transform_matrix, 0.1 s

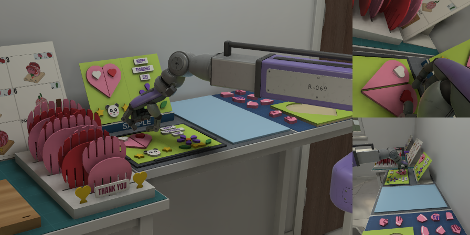R 725 143 21, 0 0 -100, 89 45 0, 8, tips 18 27 104, 19 68 105, 7 33 73, -8 29 67, -17 31 58. Base. Camera -303 1308 601, 58 -75 -33, -78 -62 2
matrix: -0.452 0.892 0.000 0.725 0.892 0.452 -0.001 0.143 0.000 -0.001 -1.000 0.021; gripper: 0.008; thumb: 0.018 0.027 0.104; index: 0.019 0.068 0.105; middle: 0.007 0.033 0.073; ring: -0.008 0.029 0.067; little: -0.017 0.031 0.058
base: 0.000 0.000 0.000

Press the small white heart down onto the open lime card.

matrix: -0.452 0.892 -0.001 0.714 0.892 0.452 0.000 0.124 0.000 -0.001 -1.000 0.040; gripper: 0.022; thumb: 0.016 0.017 0.107; index: 0.016 0.079 0.106; middle: 0.007 0.036 0.082; ring: -0.009 0.030 0.074; little: -0.017 0.031 0.066
